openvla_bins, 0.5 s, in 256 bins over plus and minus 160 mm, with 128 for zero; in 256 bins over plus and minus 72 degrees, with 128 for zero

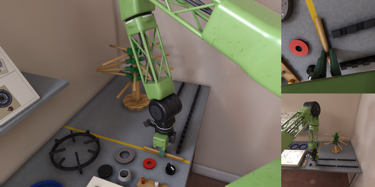R 92 251 879, 2 84 54, 41 -50 76, 11. Base. Camera 688, -3 -84 -54

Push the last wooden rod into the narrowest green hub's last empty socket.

128 117 121 128 128 128 0 128 128 128
